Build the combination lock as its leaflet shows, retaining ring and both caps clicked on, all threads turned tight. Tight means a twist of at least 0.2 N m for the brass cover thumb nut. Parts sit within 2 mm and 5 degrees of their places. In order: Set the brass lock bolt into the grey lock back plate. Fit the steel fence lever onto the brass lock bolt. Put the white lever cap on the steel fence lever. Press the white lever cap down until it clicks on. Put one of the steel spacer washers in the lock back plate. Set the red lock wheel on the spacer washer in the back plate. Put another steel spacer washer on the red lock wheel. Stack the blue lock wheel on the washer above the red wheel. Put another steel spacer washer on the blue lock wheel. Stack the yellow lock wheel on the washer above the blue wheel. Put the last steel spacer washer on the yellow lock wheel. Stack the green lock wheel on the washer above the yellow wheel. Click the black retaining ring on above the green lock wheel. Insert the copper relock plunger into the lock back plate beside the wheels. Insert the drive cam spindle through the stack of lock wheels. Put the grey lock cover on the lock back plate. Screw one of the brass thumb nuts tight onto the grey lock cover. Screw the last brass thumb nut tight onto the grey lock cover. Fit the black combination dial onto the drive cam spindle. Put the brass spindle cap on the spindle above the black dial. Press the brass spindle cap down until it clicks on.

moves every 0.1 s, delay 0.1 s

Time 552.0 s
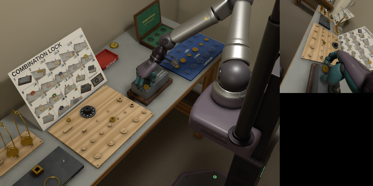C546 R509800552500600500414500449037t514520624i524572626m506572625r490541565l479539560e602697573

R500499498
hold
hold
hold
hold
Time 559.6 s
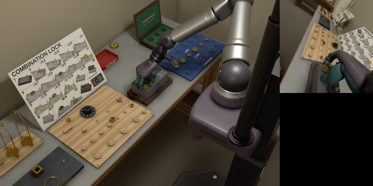C546 R509799553500600500414500448036t515521624i524572625m506572625r490541562l478540557e603697573

Rr500500502
R501498499r500500502
R501496499r500500502l501500501
R501493499
R500489499500497500500
R498486498500492500500e503503501
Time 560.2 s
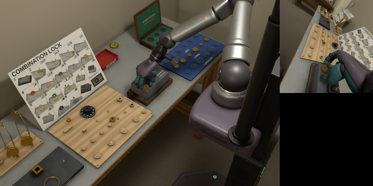C546 R509798553500600500414500448035t515522624i523571625m506572625r490541565l479539559e603696572

R496485496500483500500e501513505
R494487494501474500500
R492493491500465500500
R490498489500458500500
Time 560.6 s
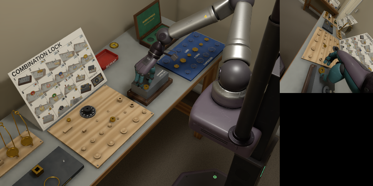C546 R508794552500600500424500435035t515522624i523571625m506572625r490541566l479539559e603699573

R489502488500454500500
R489503488500451500500
R489504488500451500500
R489504488500450500500
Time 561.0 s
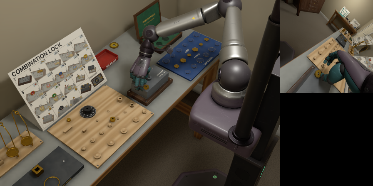C546 R504794548500600500465500406035t515522625i523571625m506572625r490541566l479539559e592709577

R489504488500451499500
R489504488500451499500
R488504488501451499500
R489504488500450500500
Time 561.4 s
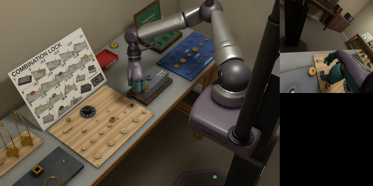C546 R500796545500600500522500402035t515522625i523571625m506572625r490541566l479539559e573714577

R489503488500450500500
R489503488500451500500
R489503488501451500500e454504482
R488504488501451500500
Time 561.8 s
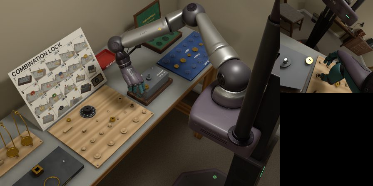C546 R496797541500600499571500430035t515522624i523571625m506572625r490541566l479539559e555716573

R489504488501450500500e458496478
R489504488501450500500e458486474
R489504488501451500500e463483474
R489503488500451500500e467479473
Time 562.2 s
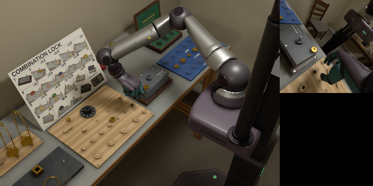C546 R492799537499600500598500480035t515522625i523571625m506572625r490541566l479539559e542715566

R489503489500451500500e471477473
R489503489500450500500
R489504489501450500500
R490504489500451500500
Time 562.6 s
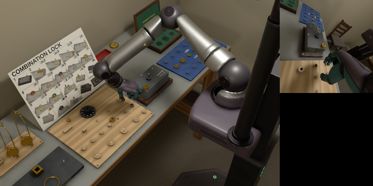C546 R488800533500600500593500537035t515522625i523571625m506572625r490541566l479539559e532707557

R490504489500451500500
R490503489500451500500
R489503489501451500500
R489503489501451500500e500490496
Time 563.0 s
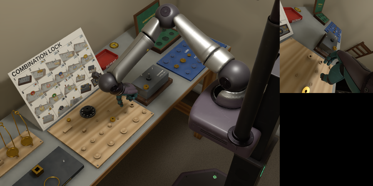C546 R484802530500600500558500581035t515522625i523571625m506572625r490541566l479539559e528703552

R489504489500451500500
R490504489500450501500
R490504489500450501500
R490503488500450501500
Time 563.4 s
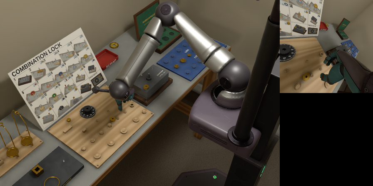C546 R480803526501600500504500600035t515522625i523571625m506572625r490541566l479539559e529699551

R490503488500451500500e514489508
R490503489500451500500e517491511
R491504490500453500500e519493513
R491505490499455501500
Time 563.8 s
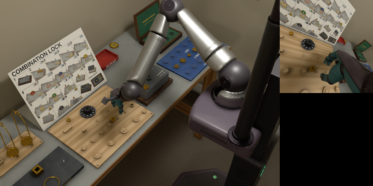C546 R476805522501600500449500586035t515522625i523571625m506572625r490541566l479539559e533695553

R493506491499461501500
R494506494499469501500
R496505496500479501500
R498505498500488501500
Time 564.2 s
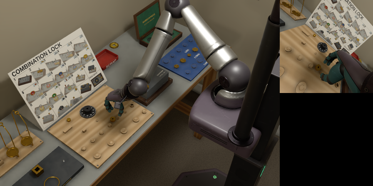C546 R474807519500600500415500553035t515522625i523571625m506572625r490541566l479539559e538693556

hold
hold
hold
hold
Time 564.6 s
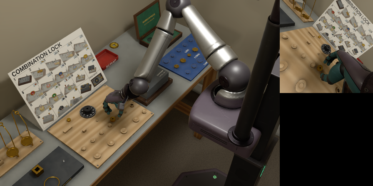C546 R473808518500600500410500544035t515522625i523571625m506572625r490541566l479539559e538694557

hold
hold
R502499501
hold
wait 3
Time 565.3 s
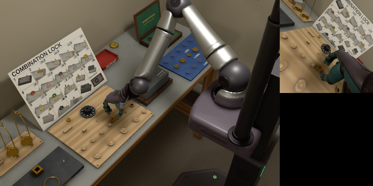C546 R473808518500600500410500544035t515522625i523571625m506572625r490541566l479539559e539694557

R499502500
R498506499
R496512498
R495516497e491519502
R496517497
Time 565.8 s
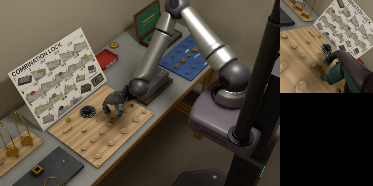C546 R472811518500600500410500544035t515522625i523571625m506572625r490541566l479539559e538696557

R497516498
R500512499500500500500
R500508500
hold
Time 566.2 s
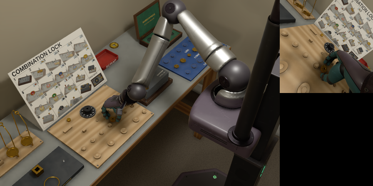C546 R471816517500600500410500544035t515522625i523571625m506572625r490541566l479539559e535701557

R501501500
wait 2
Rt500505500i500495500m500496501
hold
Rt500505500i500495500m500495500
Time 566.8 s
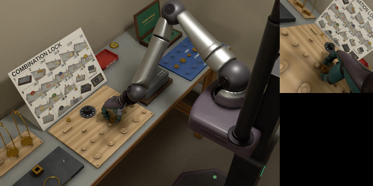C546 R471817517500600500410500544033t515523625i523570626m506571625r490541566l479539559e534702557

Rt500505500i500495500m500494500
Rt500505500i500495500m500494500
Rt500505500i500494500m500495500
Rt500499500i500499500
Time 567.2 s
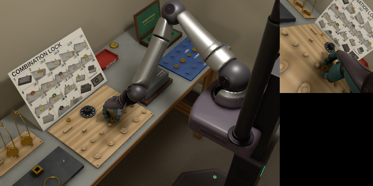C546 R471817517500600500410500544021t515529625i523564626m506564626r490541566l479539559e534702557

Rt500507498i500496498m500497498
Rt501514495i499494497m500494497r500500497l500500498
Rt502520494i499492498m500493497
Rt502518495i498491498r500500497l501500497
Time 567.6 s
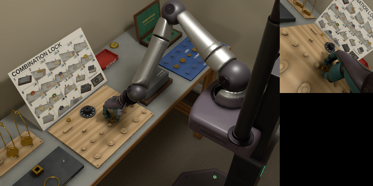C546 R471817517500600500410500544018t515529624i524563625m506562625r490541565l479539559e534702557

Rt502516495m500492497r500500497
Ri498490497l501501498
Rr500500497l500500498
hold
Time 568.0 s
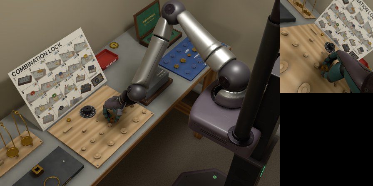C546 R471817517500600500410500544017t516531624i524563626m506562625r490541561l479540556e534702557

Rt501516495r500501497l500500498
hold
R502497500
R503494502r500501498l500501498
R506488507
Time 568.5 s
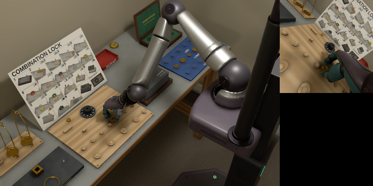C546 R471816517500600500410500544017t515531624i524563626m506562625r490541558l479540553e535702557

R511482515
R517477525e529474509
R524473534e540468511
R529470542e548464510
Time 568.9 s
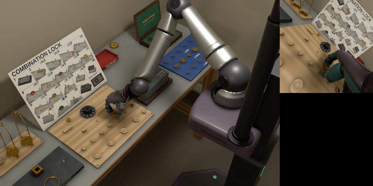C546 R474811523500600500410500544017t515531624i524563626m506562625r490542556l478541551e539697559

R533469546e553461507
R535469548e555460502
R536470550e555461497
R536472550e553463492
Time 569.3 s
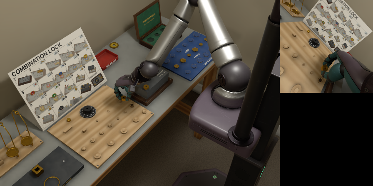C546 R484801538500600500410500544017t515531624i524563626m506562625r490542556l478541551e556684562

R536474551e550466488
R536478552e545470487
R537480553e541474486
R537483553e537479486
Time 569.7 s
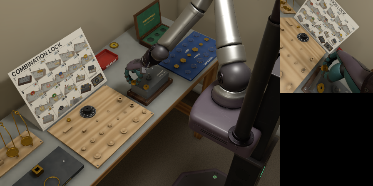C546 R496792556500600500410500544017t515531624i524563626m506562625r490542556l478541551e574672559

R538485553e532483487
R538487553e527486488
R536489551e522489490
R532494545e518496495
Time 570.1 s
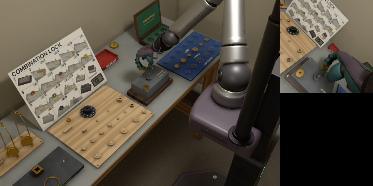C546 R508788574500600500410500544017t515531624i524563626m506562625r490542556l478541551e585666555

R526500537
R519508526
R512515516
R507519507
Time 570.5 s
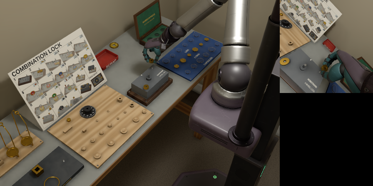C546 R516788586500600500410500544017t515531624i524563626m506562625r490542556l478541551e591666555

R503519502
R501515500
R500510499
R500505499
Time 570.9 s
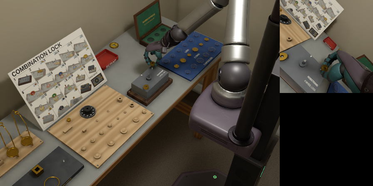C546 R517794588500600500410500544017t515531624i524563626m506562625r490542556l478541551e594672560

hold
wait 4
R500500498
hold
hold
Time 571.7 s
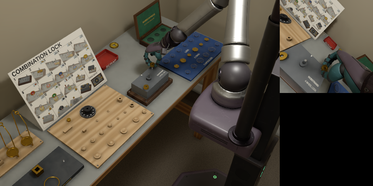C546 R517795587500600500410500544017t515531624i524563626m506562625r490542556l478541551e594674561

hold
R501500499
R501501499
R501503499
R500505499
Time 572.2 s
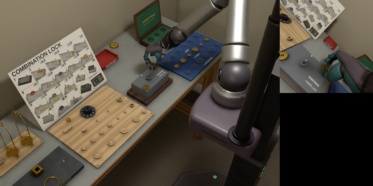C546 R517796587500600500410500544017t515531624i524563626m506562625r490542556l478541551e594674561

R500506499
R500506499
R501505499
R501504499
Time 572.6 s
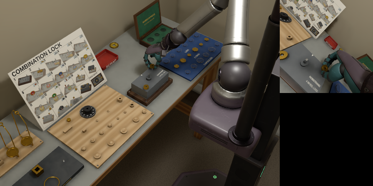C546 R517798587500600500410500544017t515531624i524563626m506562625r490542556l478541551e594676563

hold
hold
hold
R500500499500515500500e500502502
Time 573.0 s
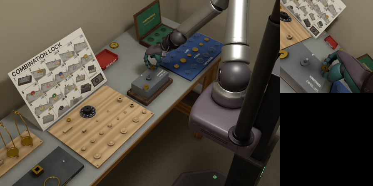C546 R517799587500600500410500544017t515531624i524563626m506562625r490542556l478541551e595677564

R500499498500531500500
R500499498500548500500e488505505
R500499498500557500500
R500499499500563500500e464509507
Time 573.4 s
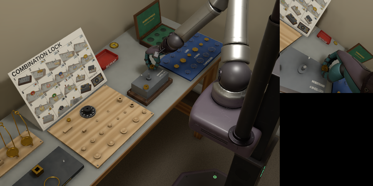C546 R517799587499600500432500573017t514530624i523562626m506562625r490542556l478541551e594678564

R500499499500565499500
R500499499500567499500e452515507
R500499499500567499500
R500499498500567499500
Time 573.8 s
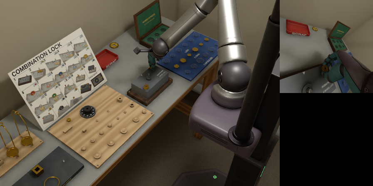C546 R516799587499600500500500600017t514530624i523562625m506562625r490542556l478541551e581681566

R500499498500567499500e460525506
R500499498500567499500
R500499499500567499500
R500499499499566499500t504517495i499491497m499493497r499501500l500501500
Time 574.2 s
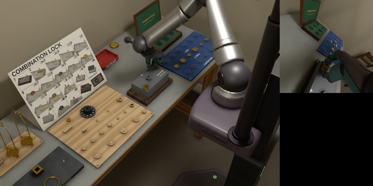C546 R517799587499600500569500572017t514530624i523562626m506562625r490542556l478541551e568689568

R500499499499566500500
R500499499500566500500
R500499499500566500500e497530510
R500499500500566500500
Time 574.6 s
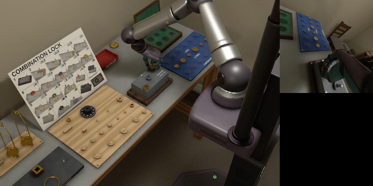C546 R516799587500600501600500504017t515530624i524562625m505562625r490543556l478542551e561698570

R501499500499566500500
R501499500499566500500
R501499500499566500500
R501499500500566500500
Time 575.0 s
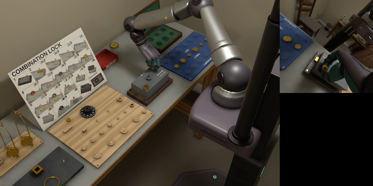C546 R516799587500600500575500434017t515530624i524562625m505562625r490543556l478542551e564706574

R502499500500566500500e547509509
R502499500500566501500m501495498e561516510
R502499499500566501500e571521508
R502499499500567501500e578520502
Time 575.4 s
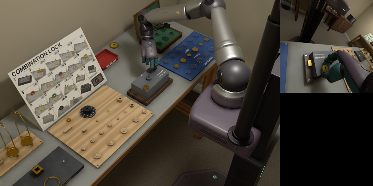C546 R516799587500600500508500400017t515530624i524562625m506562625r490543556l478542551e578709577

R502499499500567501500e575513496
R502499499500567501500e569502490
R502499499500566501500t505516495m499493497e563493485
R501499499501566501500
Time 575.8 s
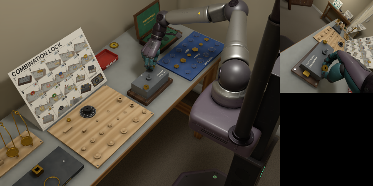C546 R517799587501600500436500423017t514530624i524562625m506563625r490543556l478542551e602714577

R501499498501565501500
R501499498501560501500
R501499497501551501500i498489496m500494498
R501499498501534501500
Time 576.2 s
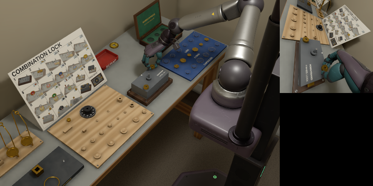C546 R517799588501600499401501485017t516530624i524562626m505562625r490543556l478542551e614702572

hold
hold
hold
hold
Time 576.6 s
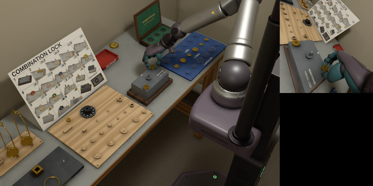C546 R517799588500600499400500507017t515530624i525562625m505562625r490543556l478542551e609691569

R501499498
Rt502508498i499495498m500497499
Rt501500500i500499500m500499500
Rt500498500i500502500m500502500
Rt500496500i500504500m500504500
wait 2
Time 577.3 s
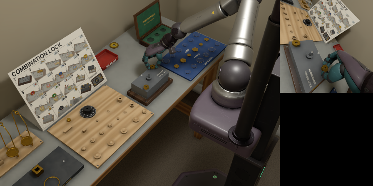C546 R517799587500600500400500507022t515528624i525565625m505564625r490543556l478542551e609690568

Ri500501500m500502500r500499502l500499501
Ri499501500r500497503l501498503
R500499499500492500500m501501500r500498506l501497504
R500499499500478500500r500500504l501499505
